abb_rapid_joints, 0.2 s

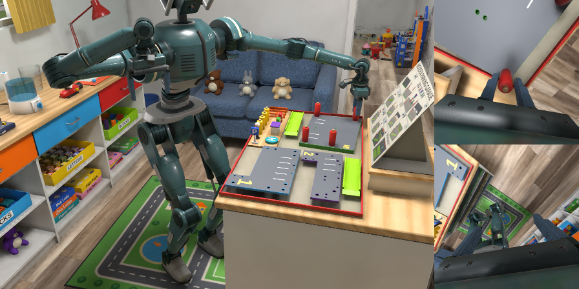R joints 139 86 -101 138 -58 112 -111, 239 -313 347, 0 -1 -100, -19 -98 1, 110. L joints 66 57 -69 36 -98 80 -156, 488 607 73, 0 0 -100, -72 69 -1, 36. Torso joints 391. Base. Camera 1329 -994 800, -66 59 -46, 68 74 -3
T_ROB_R: MoveAbsJ [139.1,85.8,-101.4,138.3,-58.1,111.8,-110.5], vmax, fine, tool0;
T_ROB_R: g_MoveTo 110.0;
T_ROB_L: MoveAbsJ [65.7,56.9,-69.0,36.4,-97.7,79.6,-156.2], vmax, fine, tool0;
T_ROB_L: g_MoveTo 36.0;
Set_torso [391.5];
Set_base [0.0,0.0,0.0];

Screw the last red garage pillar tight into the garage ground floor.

T_ROB_L: MoveAbsJ [65.5,57.0,-68.7,37.0,-98.0,79.6,-141.4], vmax, fine, tool0;
Set_base [0.0,-0.1,0.0];
